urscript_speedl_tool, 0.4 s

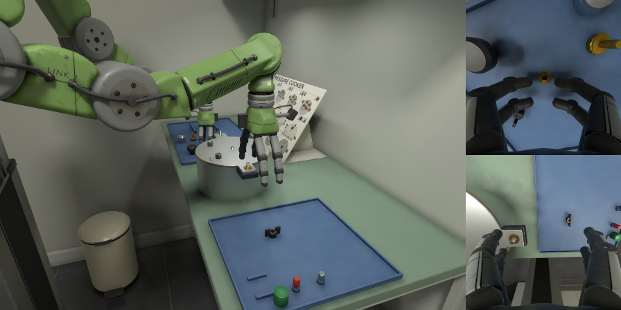R 62 308 628, 0 100 0, 31 0 -95, 126, tips 18 -74 147, 18 74 147, -18 74 147, -18 -73 147. L -109 448 1117, 0 100 -1, 2 1 100, 30, tips 19 23 131, 18 -23 131, -18 -23 130, -18 23 130. Base. Camera 465, 0 41 91, 100 1 0

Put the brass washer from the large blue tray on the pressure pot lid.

speedl(in_tool([0.000, 0.000, 0.000, 0.00, 0.00, 0.00]), a=5) # right
rq_move(0) # right
set_thumb([0.000, 0.000, 0.000]) # right
set_index([0.000, 0.000, 0.000]) # right
set_middle([0.000, 0.000, 0.000]) # right
set_ring([0.000, 0.000, 0.000]) # right
speedl(in_tool([0.000, 0.000, 0.030, 0.00, 0.00, 0.00]), a=5) # left
rq_move(193) # left
set_thumb([0.000, 0.000, 0.000]) # left
set_index([0.000, 0.000, 0.000]) # left
set_middle([0.000, 0.000, 0.000]) # left
set_ring([0.000, 0.000, 0.000]) # left
set_base([0.000, 0.000, 0.000])
